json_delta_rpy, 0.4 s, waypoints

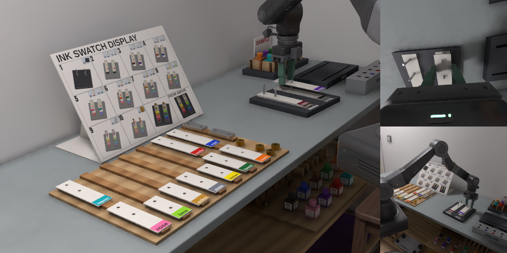R 690 -141 56, 0 0 -100, 30 -95 0, 39. Base. Camera -626 911 566, 82 -43 -37, -48 -88 -4

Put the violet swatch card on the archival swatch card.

{"arm": {"position": {"x": -1.2, "y": -0.5, "z": -2.9}, "rotation": {"roll": -0.1, "pitch": 0.2, "yaw": 0.0}, "grip": 0.00}, "base": {"forward": 0.0, "left": -0.1, "turn_left": 0.0}}
